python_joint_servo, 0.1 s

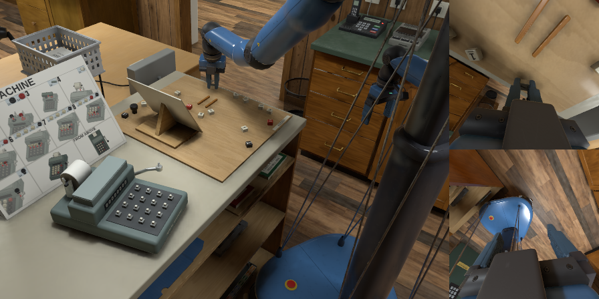R joints -1 -37 131 0 -94 1, 210 -214 875, 0 0 -100, 0 -100 0, 94. L joints 0 36 51 5 -80 144, 662 200 873, 12 -8 -99, 57 82 0, 18. Torso joints 760. Base. Camera -570 818 1636, 69 -38 -62, -46 -89 3
right.servo_j([-0.011, -0.650, 2.291, -0.001, -1.642, 0.009])
right.gripper.move(0.094)
left.servo_j([0.005, 0.621, 0.887, 0.084, -1.392, 2.516])
left.gripper.move(0.018)
torso.move(0.760)
base.move(0.000, 0.000, 0.000)

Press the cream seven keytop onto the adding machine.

right.servo_j([-0.012, -0.651, 2.292, -0.001, -1.641, 0.010])
left.servo_j([0.015, 0.572, 1.056, 0.066, -1.503, 2.469])
left.gripper.move(0.000)
